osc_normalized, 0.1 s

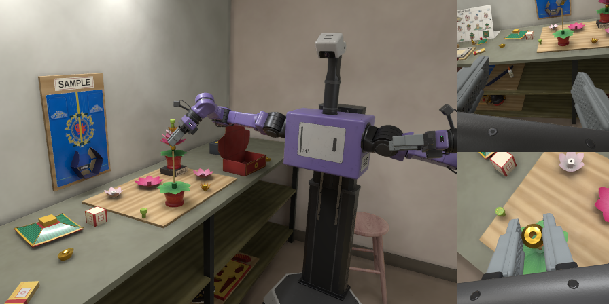R 500 -497 1089, 52 -44 -73, -64 -77 0, 25. L 427 335 1200, 29 -94 -15, -91 -23 -35, 94. Camera 1512 511 1446, -78 -56 -27, -58 81 2

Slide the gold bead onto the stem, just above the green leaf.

[0.000, 0.000, 0.000, 0.000, 0.000, 0.000, 0.56, 0.000, 0.000, 0.000, 0.000, 0.000, 0.000, -1.00]
